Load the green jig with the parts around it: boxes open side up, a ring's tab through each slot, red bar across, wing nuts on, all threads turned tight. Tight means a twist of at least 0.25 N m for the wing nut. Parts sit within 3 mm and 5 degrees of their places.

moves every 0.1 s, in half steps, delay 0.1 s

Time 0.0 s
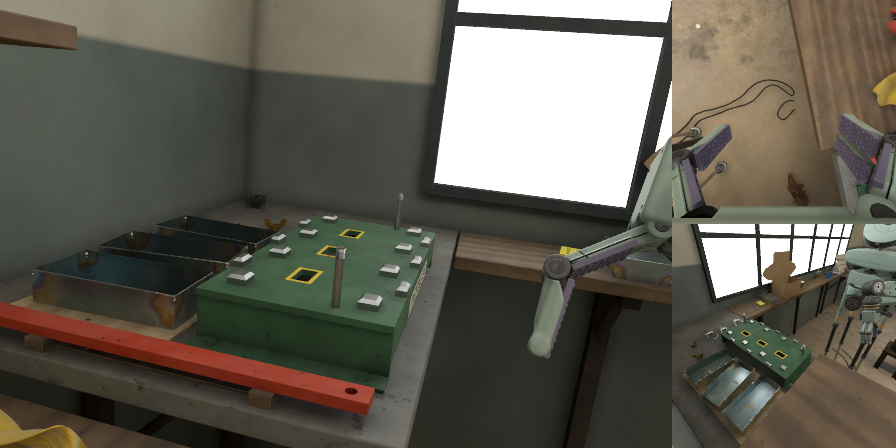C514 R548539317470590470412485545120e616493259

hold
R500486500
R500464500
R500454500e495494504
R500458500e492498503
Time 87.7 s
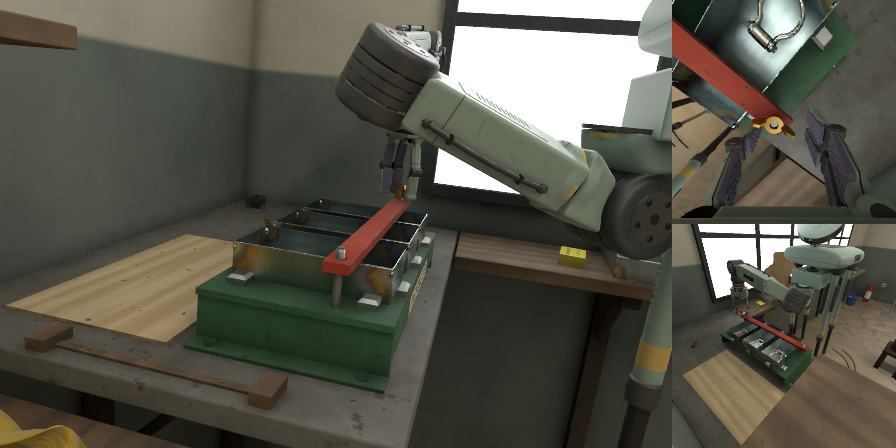C514 R531538493500600500454500589057e514494405

R443500524500484500500e498498517
R468500547500484500500e496494544
R496500556498484501500e498488552
R526500546500484503500e503482546
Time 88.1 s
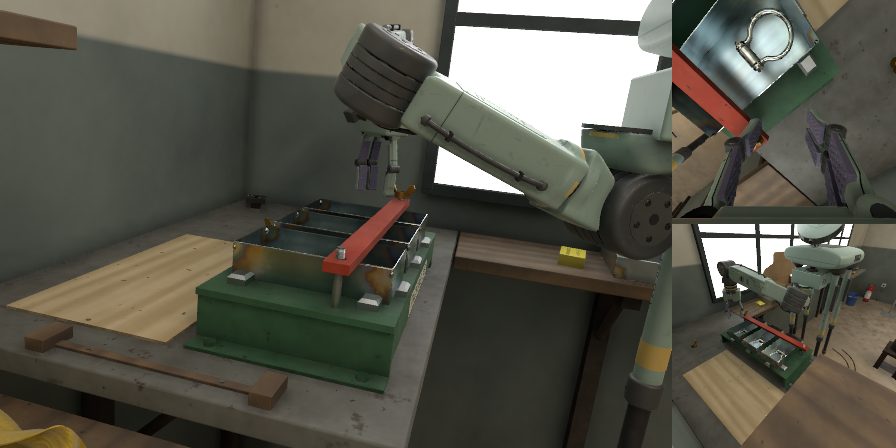C514 R523539499501600500444501583057e513494409

R547500524501482502500e507480525
R554500491502484499500e503494498
R546498464500484500500e493520478
R518500445500482500500
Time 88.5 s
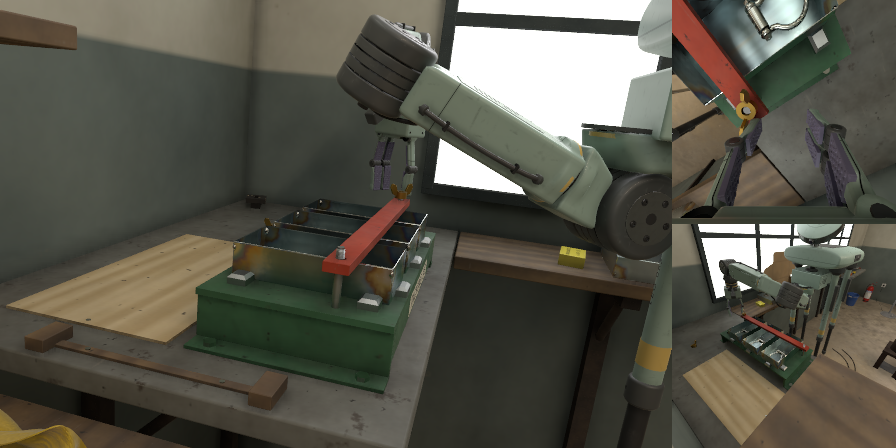C514 R534538500500600500433500574056e513493414

R489500440500482500500
R462500451500484500500
R442500471499484498500
R439500507499484498500
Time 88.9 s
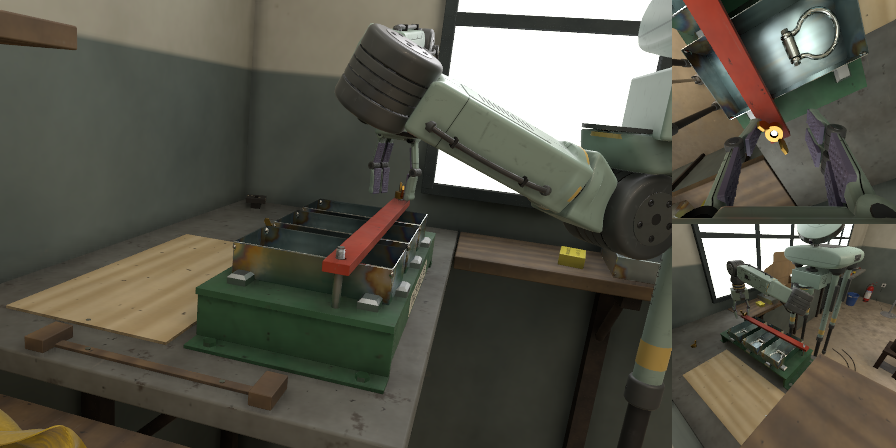C514 R529538491500600501425499566057e514495404

R453500534500484500500e498492530
R479500552498482501500e499482544
R509500554501482502500e499482551
R537500537501484502500e503484533
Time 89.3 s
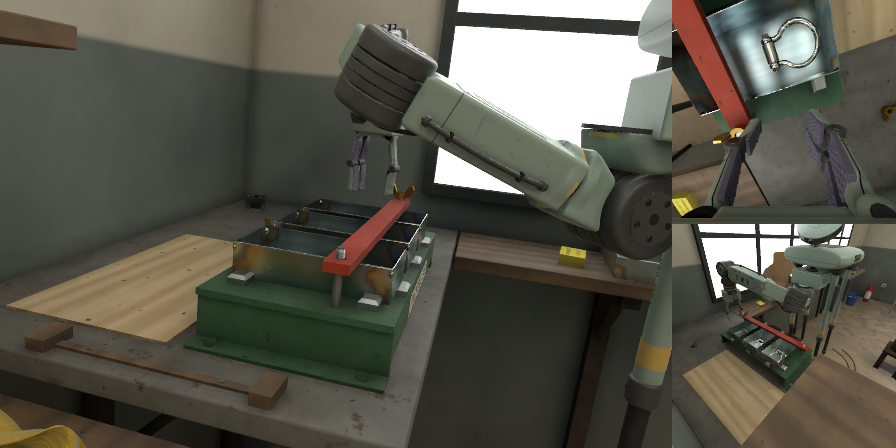C514 R521538498501600499417501555057e513494409

R555500513501484502500e507482515
R552500479500484500500e508486481
R537500453500482500500e510490457
R509500440500482500500e510498439
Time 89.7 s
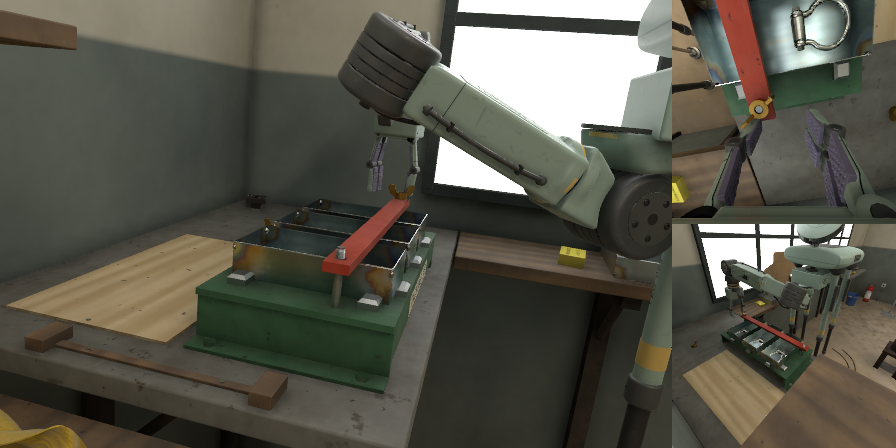C514 R531539498499600500410500544056e514491412

R482498441500484497500e511504436
R455500459499484498500
R439500484499484498500
R445500517500484500500
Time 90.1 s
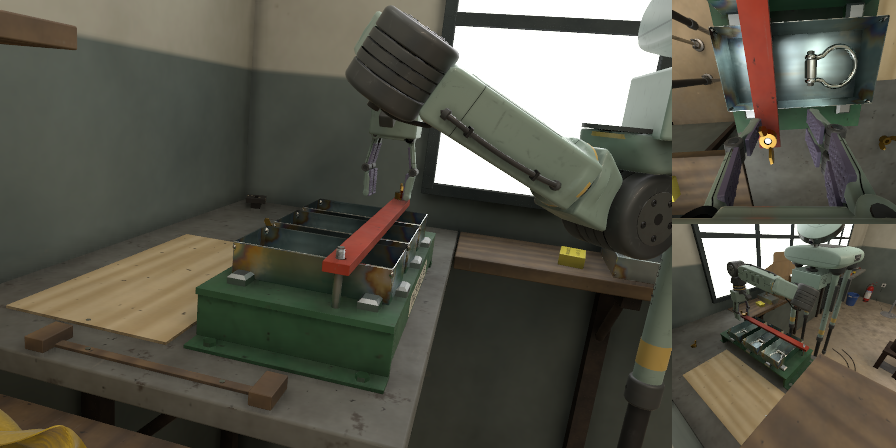C514 R524538488500600500405500531057e516492399

R461500541498484501500
R492500552498482501500
R521500550501482502500e487510551
R546500527501484502500e491510530
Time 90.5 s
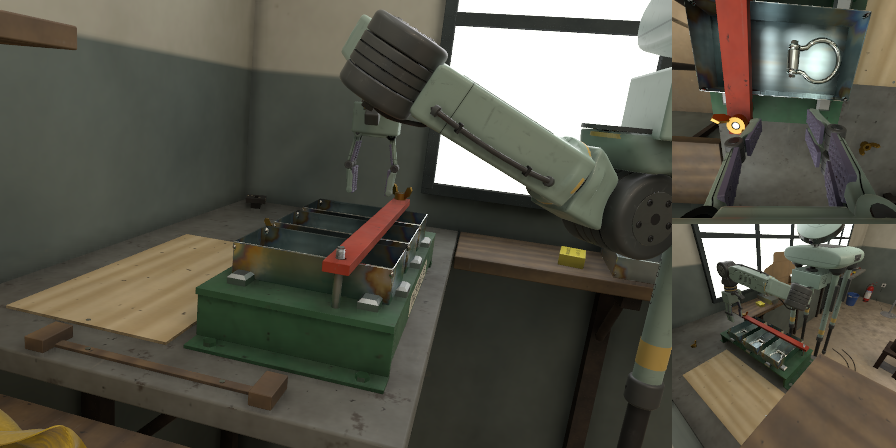C514 R521538496500600499402500520056e515491406

R558500500500484500500
R551500468500482500500
R529500447500482500500
R497500441502484499500
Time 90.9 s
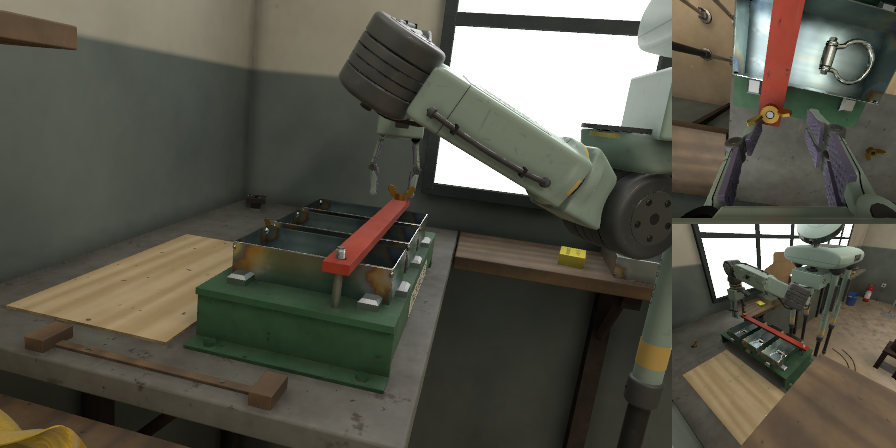C514 R531538494499600500400499507056e515491408

R473500452502486499500e513504445
R475500471499490498500e508500468
hold
hold
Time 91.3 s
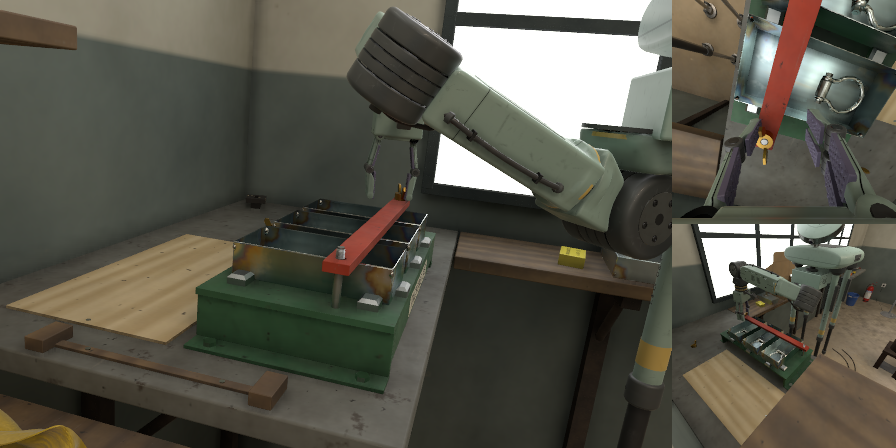C514 R528538486500600500400500497057e517492397

hold
R497472500
R494446505500504500479
R472446527500518500500
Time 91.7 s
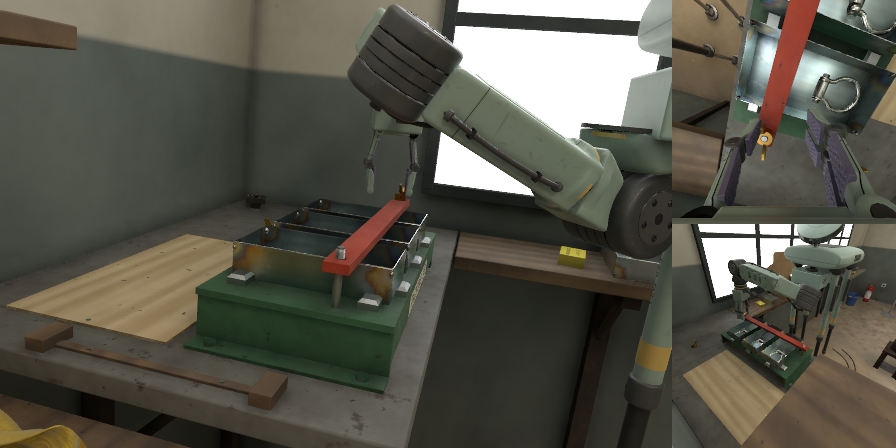C514 R527534486500600500400500498057e517491397

R447466549500534500500e487500555
R426500568500548500500e478518570
R415524576500554503500e473536579
R411538582500558503500e475542582
